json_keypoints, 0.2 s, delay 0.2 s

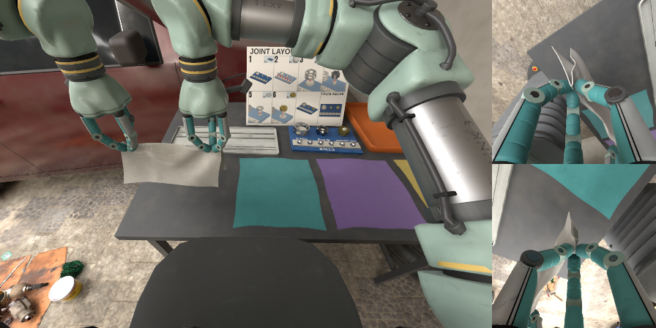R 420 80 200, -4 0 -100, -100 1 4, 4, tips 0 -10 147, 8 6 147, -9 5 148. L 423 274 200, -4 0 -100, 100 -1 -4, 4, tips 0 10 147, 8 -6 147, -8 -6 148. Base. Head 0 47. Camera 105 2 476, 68 0 -73, 0 -100 0
{"right": {"points": [425.2, 79.8, 320.3, 432.2, 79.5, 199.9, 407.8, 79.8, 200.9], "thumb": [0.0, -9.9, 147.2], "index": [8.0, 6.2, 147.3], "middle": [-9.1, 5.3, 147.8]}, "left": {"points": [428.2, 274.5, 319.8, 435.6, 274.1, 199.4, 411.2, 274.4, 200.4], "thumb": [0.0, 10.3, 147.4], "index": [7.7, -6.4, 147.3], "middle": [-8.0, -6.2, 147.8]}, "base": [0.0, 0.0, 0.000], "head": [0.001, 0.821]}

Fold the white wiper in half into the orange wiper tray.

{"right": {"points": [425.4, 80.2, 320.3, 430.2, 80.0, 200.0, 410.2, 80.2, 200.8], "thumb": [0.0, -6.6, 145.4], "index": [7.3, 4.2, 146.5], "middle": [-7.4, 3.5, 146.9]}, "left": {"points": [428.2, 275.0, 319.6, 433.4, 274.6, 199.3, 413.4, 274.9, 200.1], "thumb": [0.0, 6.4, 145.6], "index": [6.9, -4.1, 146.5], "middle": [-6.8, -4.3, 147.0]}, "base": [1.7, -29.6, 0.000]}
